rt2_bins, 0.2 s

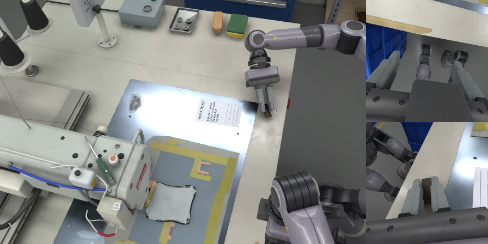R 462 -221 26, -36 75 -55, 90 43 0, 18. L 399 195 173, 0 0 -100, 0 -100 0, 94. Camera 479 442 936, 20 -51 -84, -96 -28 -7

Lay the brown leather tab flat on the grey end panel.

0 132 137 144 128 128 128 207 128 128 128 128 128 128 0
